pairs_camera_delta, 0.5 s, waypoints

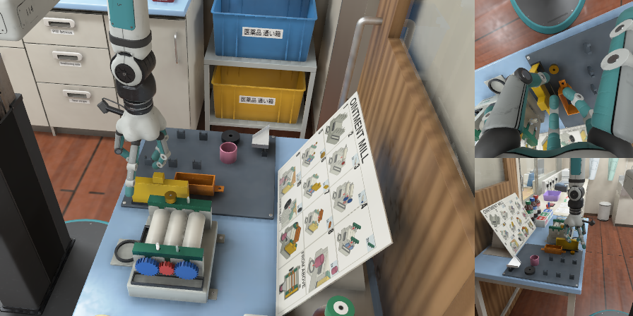R -211 5 1009, -4 75 66, 98 -9 16, 34, tips 0 -25 147, 113 -36 129, 14 20 147, -15 21 146, -112 -36 129. Base. Camera 776, 4 -75 -66

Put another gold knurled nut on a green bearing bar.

position x=-4 y=+59 z=+54 rotation rx=-0.1 ry=-4.3 rz=-4.1 grip=+1 index index_x=+0 index_y=+0 index_z=+0 middle middle_x=+0 middle_y=+0 middle_z=-1 ring ring_x=+0 ring_y=+0 ring_z=+0 little little_x=+0 little_y=+0 little_z=+0
